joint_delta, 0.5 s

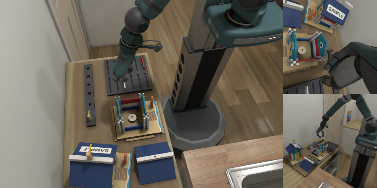R joints 74 30 108 22 -26, 197 -494 1095, -32 15 -94, 58 -75 -32, 13, tips 15 33 124, 21 61 126, 4 61 125. Torso joints 807. Base. Camera 716 -543 1741, -54 11 -83, 19 98 1

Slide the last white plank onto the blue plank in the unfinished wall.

R571525576342631501t500500500i500500500m500500500 B500500500
